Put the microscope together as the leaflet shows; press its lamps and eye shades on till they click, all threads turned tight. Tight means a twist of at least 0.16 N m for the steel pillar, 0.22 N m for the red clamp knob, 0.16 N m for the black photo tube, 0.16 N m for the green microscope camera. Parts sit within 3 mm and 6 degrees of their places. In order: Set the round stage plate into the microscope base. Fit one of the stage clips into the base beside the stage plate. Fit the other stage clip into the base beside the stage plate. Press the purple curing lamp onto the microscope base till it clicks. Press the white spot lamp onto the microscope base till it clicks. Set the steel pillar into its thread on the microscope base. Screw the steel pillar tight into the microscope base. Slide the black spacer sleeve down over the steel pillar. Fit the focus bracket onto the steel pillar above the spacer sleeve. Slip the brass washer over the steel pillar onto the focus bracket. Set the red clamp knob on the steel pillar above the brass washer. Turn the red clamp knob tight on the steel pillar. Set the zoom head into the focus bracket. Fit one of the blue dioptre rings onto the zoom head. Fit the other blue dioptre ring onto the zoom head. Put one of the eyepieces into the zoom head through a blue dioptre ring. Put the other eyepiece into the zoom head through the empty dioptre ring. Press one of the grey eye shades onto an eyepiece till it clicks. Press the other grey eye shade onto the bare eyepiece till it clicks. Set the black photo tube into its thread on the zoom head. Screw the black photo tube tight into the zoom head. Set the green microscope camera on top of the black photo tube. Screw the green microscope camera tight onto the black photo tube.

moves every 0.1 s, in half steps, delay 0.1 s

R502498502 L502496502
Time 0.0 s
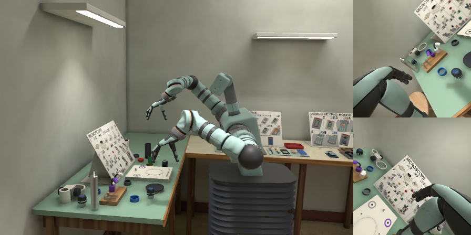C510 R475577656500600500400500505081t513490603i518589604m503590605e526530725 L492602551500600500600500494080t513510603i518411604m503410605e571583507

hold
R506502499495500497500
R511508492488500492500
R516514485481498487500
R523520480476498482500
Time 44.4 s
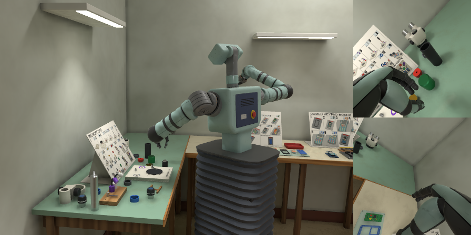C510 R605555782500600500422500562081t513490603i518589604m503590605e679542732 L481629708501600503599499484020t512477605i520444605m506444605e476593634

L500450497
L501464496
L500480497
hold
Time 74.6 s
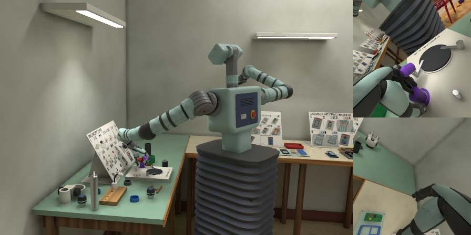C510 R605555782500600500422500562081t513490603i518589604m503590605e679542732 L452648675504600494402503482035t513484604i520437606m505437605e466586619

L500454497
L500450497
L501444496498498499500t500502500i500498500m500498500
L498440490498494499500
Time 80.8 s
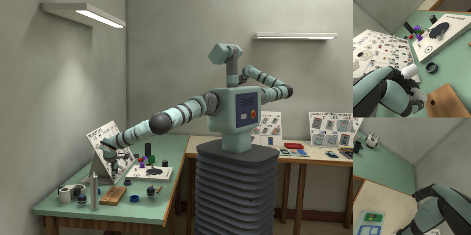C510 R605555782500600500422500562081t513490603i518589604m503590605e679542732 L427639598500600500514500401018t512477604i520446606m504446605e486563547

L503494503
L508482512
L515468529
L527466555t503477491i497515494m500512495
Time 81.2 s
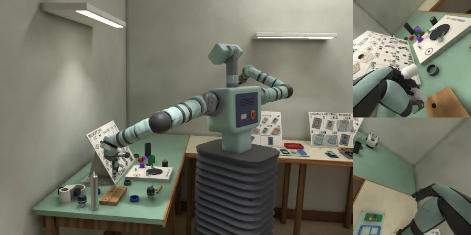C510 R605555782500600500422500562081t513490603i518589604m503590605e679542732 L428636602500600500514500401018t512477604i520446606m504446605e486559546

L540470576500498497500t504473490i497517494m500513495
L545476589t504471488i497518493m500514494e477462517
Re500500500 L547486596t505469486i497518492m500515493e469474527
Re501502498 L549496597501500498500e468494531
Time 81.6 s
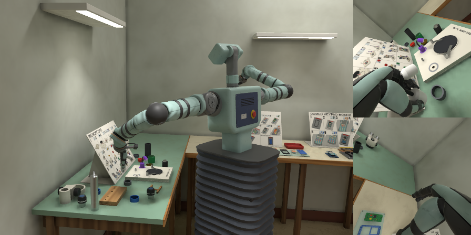C510 R605555782500600500422500562081t513490603i518589604m503590605e679542732 L438631620501600499515499401018t513477604i520447606m504447605e481551550

L550504595t504469486e470518532
L544518585501498498500
L535532570
L522540545501500498500
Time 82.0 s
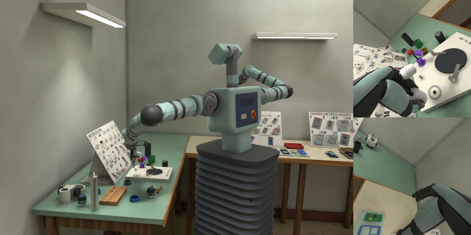C510 R605555782500600500422500562081t513490603i518589604m503590605e679542732 L448637640502600499516499401018t514477604i518446606m504447605e475559557

L513540522
L505534507
L503526500
L503512497t501476491i499516494m501511495
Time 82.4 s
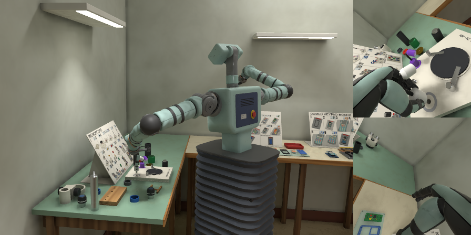C510 R605555782500600500422500562081t513490603i518589604m503590605e679542732 L449645642503600500516499401018t514477604i518446605m504447605e475568559

Lt500479492i500515495m501510496
hold
hold
L501500498
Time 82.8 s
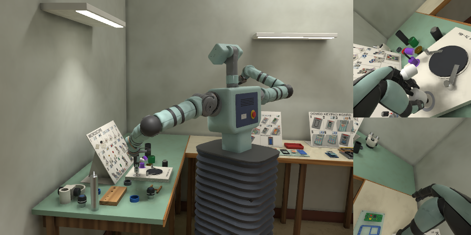C510 R605555782500600500422500562081t513490603i518589604m503590605e679542732 L449645642502600500516499401018t511478604i521447605m505446605e475568559

L501502498502500504500
L501504498
L501506498
L501508498502500501500t504477493i497512496
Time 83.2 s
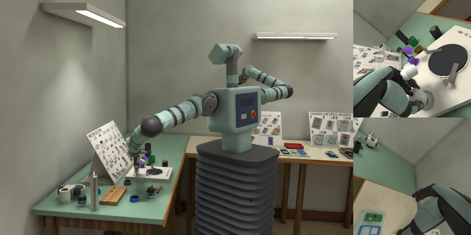C510 R605555782500600500422500562081t513490603i518589604m503590605e679542732 L449647642501600500516500401018t511478604i521448605m505446605e476569559

L500506500
L500506500
L501508498
L501508498
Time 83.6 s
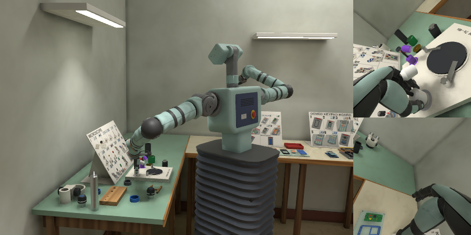C510 R605555782500600500422500562081t513490603i518589604m503590605e679542732 L449649642500600501516501401018t512478604i521447606m505446605e476571559

L501506498
L501504498
Lt504474490i497515494m500512495
L500498500t505470487i497517493m500514493
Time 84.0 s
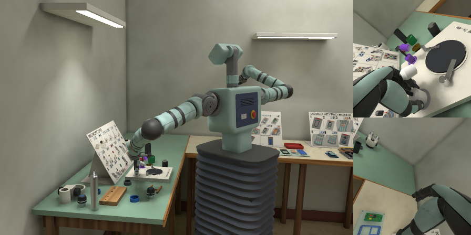C510 R605555782500600500422500562081t513490603i518589604m503590605e679542732 L449650642500600501516501401018t512477604i521447606m505446605e476572560

Lt505469486i497518493m500515493
L501498498
hold
L501498498
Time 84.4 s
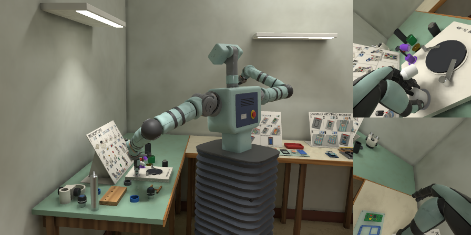C510 R605555782500600500422500562081t513490603i518589604m503590605e679542732 L449650642500600501516501401017t512477604i522448605m506446605e476572560

hold
Lt505471487i495517493m499514493
L501502498t504478492i495513495m499511495
L501504498
L501508498497498500500t505474490i496515494m499512495
L500512497t505471488i497517493m499513494
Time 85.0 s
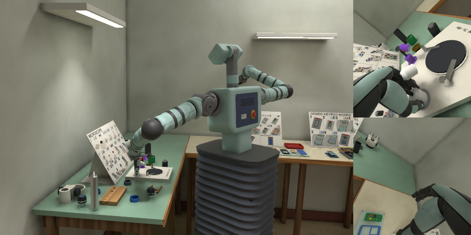C510 R605555782500600500422500562081t513490603i518589604m503590605e679542732 L449650642500600501516501401018t512478604i520447605m506446605e476572560

L500514497t506468486i497518493m499515493
L500516497500498500500
L498518496t505469486i498517493
L497500497
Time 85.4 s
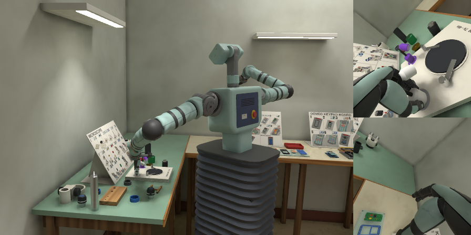C510 R605555782500600500422499562081t513490603i518589604m503590605e679542732 L449650642499600501518501402018t511478604i519447605m505446605e476573560

L497498497498502499500
L498500499
hold
hold
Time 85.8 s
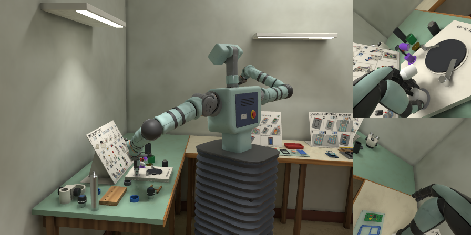C510 R605555782500600500422500562081t513490603i518589604m503590605e679542732 L449650642500600500517500401018t512477604i521447605m505446605e476572560

hold
Lt502479493i497511496m500510496
Lt500495499i499503499m500503499
Lt500501500i500499500m500499500
Lt500501500i500499500m500499500
Lt500501500i500498500m500498500
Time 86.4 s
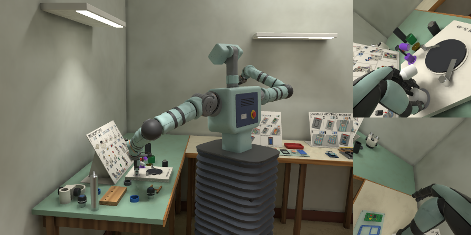C510 R605555782500600500422500562081t513490603i518589604m503590605e679542732 L449650642500600500517500401022t512479604i521445606m505445605e476572560

Lt500502500i500498500m500498500
Lt500506500i500492500m500493500
L501498498t501506500i499491500m500493500
Lt501504500i499494500
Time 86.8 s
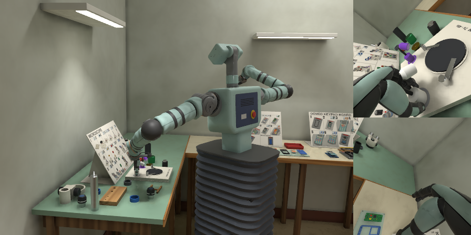C510 R605555782500600500422500562081t513490603i518589604m503590605e679542732 L449651642500600500517500401032t512484604i521439606m505439605e476572560

Lt500501500m500498500
L501492498
L501480498
L501468498
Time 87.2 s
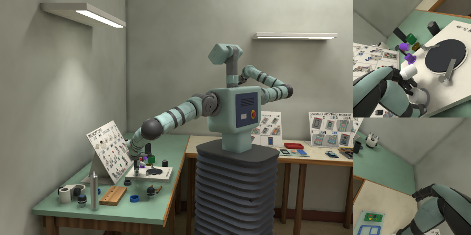C510 R605555782500600500422500562081t513490603i518589604m503590605e679542732 L449649642500600500517500401036t512485604i520436606m505437605e476571559

L500458500
L500454500
L501456498
L501458498
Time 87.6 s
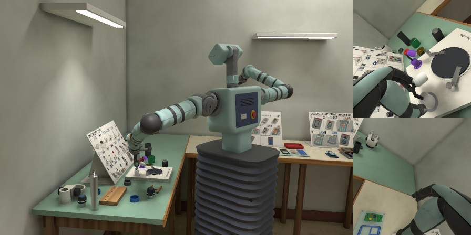C510 R605555782500600500422500562081t513490603i518589604m503590605e679542732 L449640642500600500517500401036t512485604i520436606m505437605e475563558

L501454498
L501454498
L501462498
L501472498501500498500
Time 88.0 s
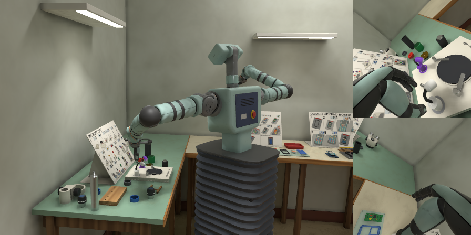C510 R605555782500600500422500562081t513490603i518589604m503590605e679542732 L449631642500600500517500401036t512485604i520436606m505437605e474556557

L500484500
hold
L501498498
hold
E504502
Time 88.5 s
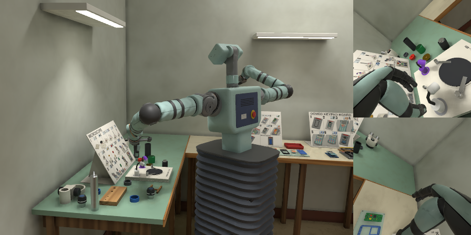C510 R605555782500600500422500562081t513490603i518589604m503590605e679542732 L449629642500600500517500401036t512485604i520436606m505437605e474554557

E524510
E553523
E580534
E591539
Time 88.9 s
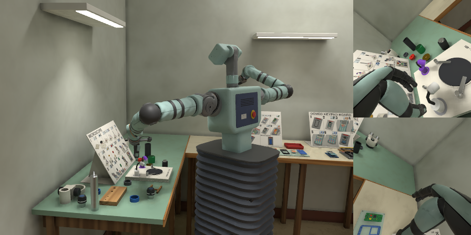C510 R605555782500600500422500562081t513490603i518589604m503590605e679542732 L449629642500600500517500401036t512485604i520436606m505437605e474554557

E581535
E553523
hold
hold
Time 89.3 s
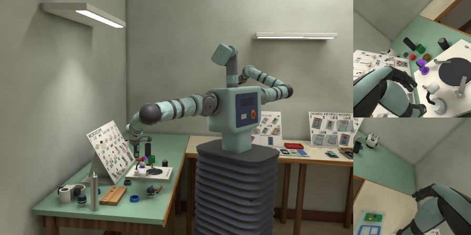C510 R605555782500600500422500562081t513490603i518589604m503590605e679542732 L449629642500600500517500401036t512485604i520436606m505437605e474554557

hold
hold
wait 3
Le510524492
Le520550485
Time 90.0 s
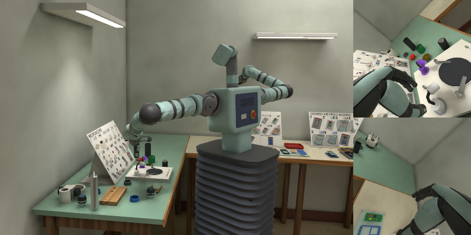C510 R605555782500600500422500562081t513490603i518589604m503590605e679542732 L449629642500600500517500401036t512485604i520436606m505437605e475557556

Le526564485
Le528570490
Le531574496
Le528566499
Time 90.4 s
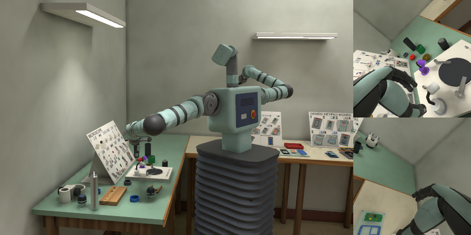C510 R605555782500600500422500562081t513490603i518589604m503590605e679542732 L449629642501600501517500401036t512485604i520436606m505437605e481572554

hold
L500498500
hold
hold
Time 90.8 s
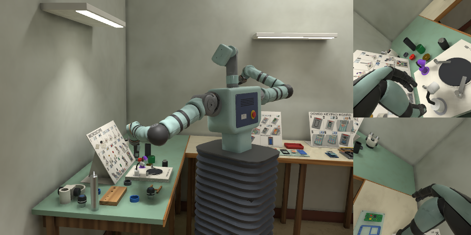C510 R605555782500600500422500562081t513490603i518589604m503590605e679542732 L449629642500600500517500401036t512485604i520436606m505437605e483576554

L501494497m500499500
L498476490500498500500t500506501i500494500m500494500
L493458477500494500500
L484448450500492500500m500495500e518452465
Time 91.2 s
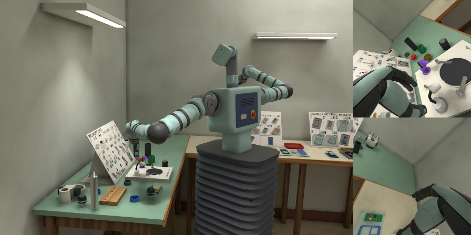C510 R605555782500600500422500562081t513490603i518589604m503590605e679542732 L448625639500600500519500402044t512489605i520432606m506432605e483571552

L475446424500490500500e531444455
L468452407500486500500e540454455
L466458402500484500500e546472459
L462464397498484501500
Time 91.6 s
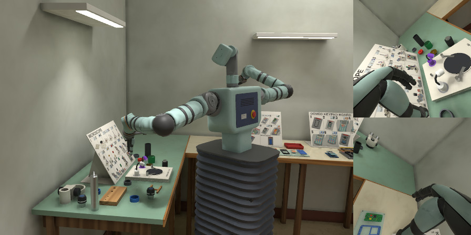C510 R605555782500600500422500562081t513490603i518589604m503590605e679542732 L440613618500600501530501405048t512491605i520430606m506430605e492562542

L461470395498482501500
L461472395498480501500
L463474394497480499500
L463478394499482498500
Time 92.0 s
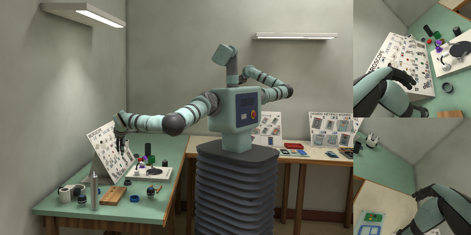C510 R605555782500600500422500562081t513490603i518589604m503590605e679542732 L433608598500600501542501409048t512491605i520430606m506430605e501561536

L462482392498482501500
L461486390498482501500
L460488393498482501500
L461492395498482501500
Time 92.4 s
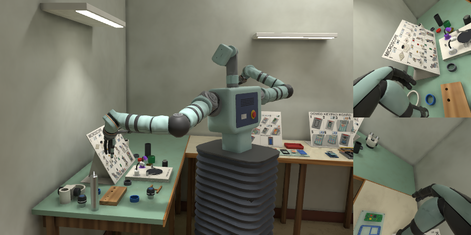C510 R605555782500600500422500562081t513490603i518589604m503590605e679542732 L424605574500600501553501415048t512491605i520430606m506430605e504561535

L464498396498484501500
L467506410498488501500
L474516426498490501500
L482524451498492501500
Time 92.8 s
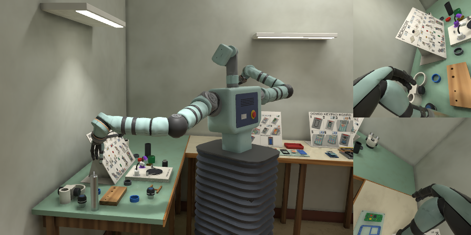C510 R605555781500600500422500562081t513490603i518589604m503590605e679542732 L417607554500600501561501421048t512491605i520430606m506430605e501563537

L491526473
L498516490498498501500
hold
hold
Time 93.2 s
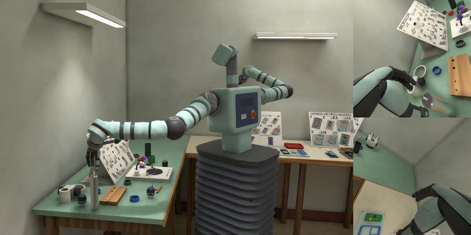C510 R605555781500600500422500562081t513490603i518589604m503590605e679542732 L416611551499600500563501422048t512491605i520430606m506430605e500565538

L500496500
hold
L500500500
L501516502499500498500
L501532502
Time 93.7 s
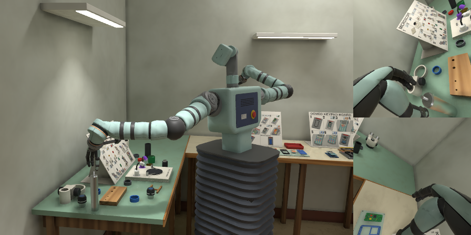C510 R605555782500600500422500562081t513490603i518589604m503590605e679542732 L416611551500600500563500422048t512491605i520430606m506430605e500566538

L500538500
L500538500
L500534500
L502526499
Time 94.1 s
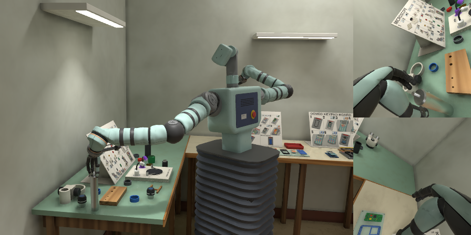C510 R605555782500600500422500562081t513490603i518589604m503590605e679542732 L415621551500600500563500422048t512491605i520430606m506430605e499571540

L503512501
L503502501
hold
Lt500498500i500502500m500503500
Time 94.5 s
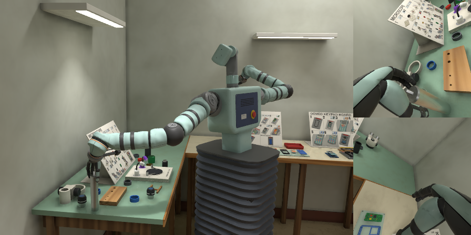C510 R605555782500600500422500562081t513490603i518589604m503590605e679542732 L416623551500600500563500422048t512491605i520430606m506430605e499572541

Lt500496500i500505500m500505500
Lm500505500
Lt500496500i500505500m500505500
Lt500496500i500506500m500505500
Lt500496500i500506500m500505500
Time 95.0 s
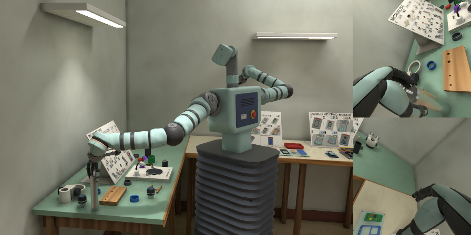C510 R605555782500600500422500562081t513490603i518589604m503590605e679542732 L416623551500600500563500422036t512486605i520437606m505437605e499572540

Lt500495500i500506500m500505500
Lt500494500i500506500m500505500
Lt500494500i500506500m500505500
Lt500497499i500502499m500501499
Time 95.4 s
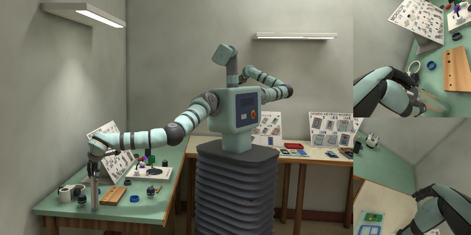C510 R605555782500600500422500562081t513490603i518589604m503590605e679542732 L416623551500600500563500422027t512482605i521443606m506442606e499572540

Lt501487497i499506498m500505498
L500498500t502477493i498510497m499509496
Lt503471490i498514496m499513495
Lt503473490
L502492499t503473490i497516495m500514495
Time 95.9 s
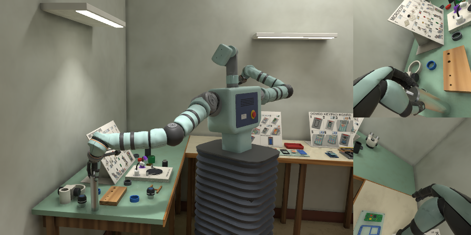C510 R605555782500600500422500562081t513490603i518589604m503590605e679542732 L416624551500600500563500422024t512479604i521443605m505442605e499572541

L502478499
L501460502
L501454502
L501456502
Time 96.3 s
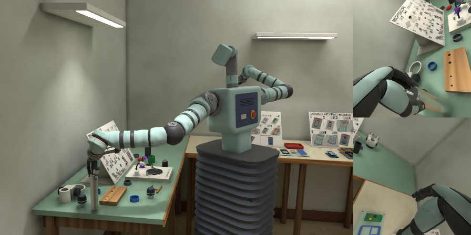C510 R604555781500600501422500562081t513490603i518589604m503590605e679542732 L415619551500600500563500422024t512479605i520443605m505443605e500569539

L501472502
hold
hold
L498478520500502500500
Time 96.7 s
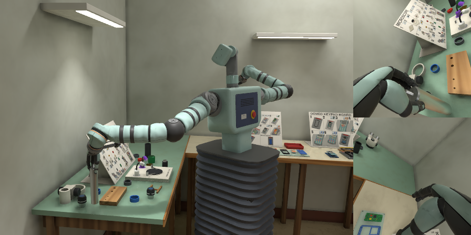C510 R605555781500600500422500562081t513490603i518589604m503590605e679542732 L415615551500600500563500422024t512479605i520443605m505443605e499567539

L494462544500506500500
L494460574500512500500e482476503
L494464602500518500500e477474507
L496468616500520500500
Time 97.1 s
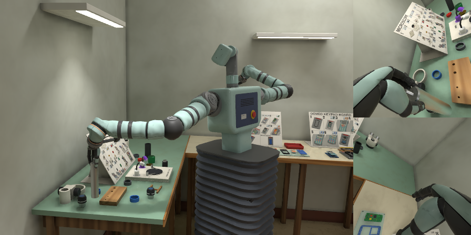C510 R605554781500600501422500562081t513490603i518589604m503590605e679542732 L414609563500600500557499418024t512480605i520443606m505443605e496563540

L502472620500522500500
L509476622503524501500
L515478621503526501500
L522480621502528499500
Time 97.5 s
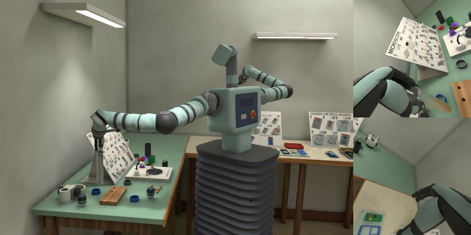C510 R604555782500600500422500562081t513490603i518589604m503590605e679542732 L415604593500600499540499408024t512480605i520443606m505443605e489560544

L527482619502528499500
L534484618502528499500
L538486618503528501500
L544488616503526501500
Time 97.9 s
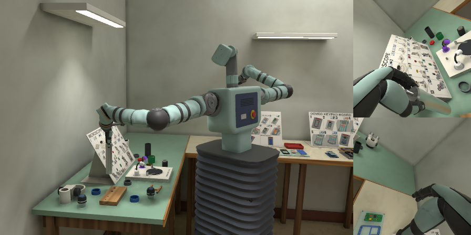C510 R604555782500600500422500562081t513490603i518589604m503590605e679542732 L420603616501600499522498402024t512480605i520443606m505443605e480558551

L550490611502526499500
L556494609502526499500
L561498607503524501500
L565504599503522501500
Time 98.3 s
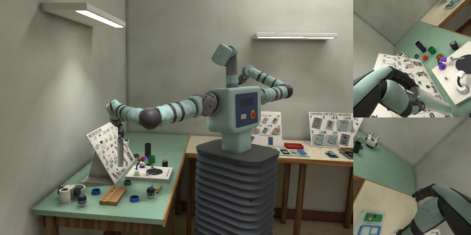C510 R604555782500600500422500562081t513490603i518589604m503590605e679542732 L431603640501600498503498400024t512480605i520443606m505443605e472561561

L562510587502518499500
L550520564502514499500
L536528541503510501500
L522530521
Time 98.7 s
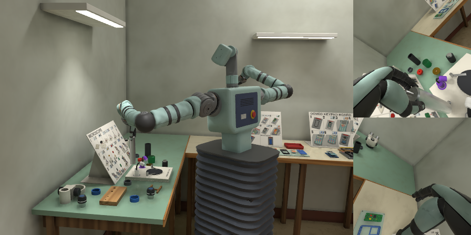C510 R605555782500600500422500562081t513490603i518589604m503590605e679542732 L443607657500600498490498400024t512480605i520443606m505443605e468568569

L509524505
L504512498502500499500
L502500499
hold
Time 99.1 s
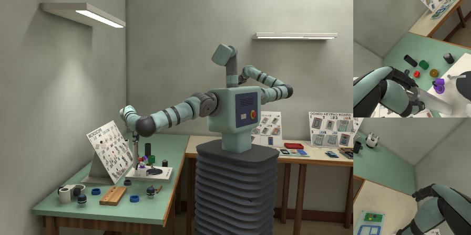C510 R605555782500600500422500562081t513490603i518589604m503590605e679542732 L445612659500600499489499401024t512480605i520443606m505443605e469571570

hold
hold
hold
hold
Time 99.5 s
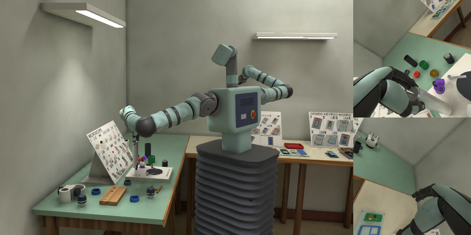C510 R605555782500600500422500562081t513490603i518589604m503590605e679542732 L445612659500600499489500401024t512480605i520443606m505443605e469571570

hold
hold
L503496497
L503498497
